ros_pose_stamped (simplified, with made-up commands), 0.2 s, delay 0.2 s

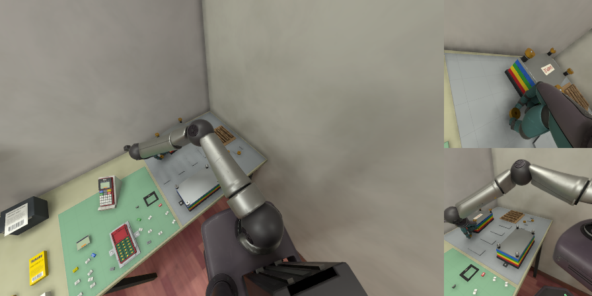R 615 347 874, 0 0 -100, 87 -49 0, 7, tips 15 32 124, 15 64 125, 7 44 70, -10 40 62, -21 40 55. Base. Camera 15 135 1638, 58 -17 -80, -28 -96 0
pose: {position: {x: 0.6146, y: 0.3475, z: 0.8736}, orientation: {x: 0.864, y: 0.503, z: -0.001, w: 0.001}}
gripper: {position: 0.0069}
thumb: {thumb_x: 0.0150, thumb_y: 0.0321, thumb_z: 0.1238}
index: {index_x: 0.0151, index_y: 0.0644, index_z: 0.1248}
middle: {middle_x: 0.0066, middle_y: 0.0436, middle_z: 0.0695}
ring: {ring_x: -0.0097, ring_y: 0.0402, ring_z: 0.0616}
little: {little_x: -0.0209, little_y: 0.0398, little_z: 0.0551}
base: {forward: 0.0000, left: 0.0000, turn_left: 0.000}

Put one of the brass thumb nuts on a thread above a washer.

pose: {position: {x: 0.5338, y: 0.3175, z: 0.9225}, orientation: {x: 0.789, y: 0.615, z: -0.001, w: 0.001}}
gripper: {position: 0.0000}
thumb: {thumb_x: 0.0168, thumb_y: 0.0472, thumb_z: 0.1191}
index: {index_x: 0.0171, index_y: 0.0494, index_z: 0.1197}
middle: {middle_x: 0.0067, middle_y: 0.0436, middle_z: 0.0648}
ring: {ring_x: -0.0096, ring_y: 0.0412, ring_z: 0.0571}
little: {little_x: -0.0207, little_y: 0.0401, little_z: 0.0520}
